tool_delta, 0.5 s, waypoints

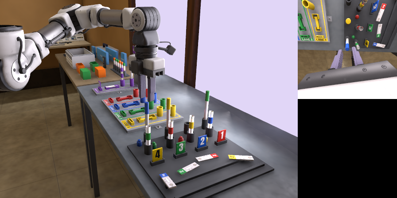R -9 258 688, 0 100 0, 66 0 -75, 30. Base. Camera 1239, 0 36 93, 100 1 0

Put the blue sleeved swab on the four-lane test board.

R500500538 B500500500
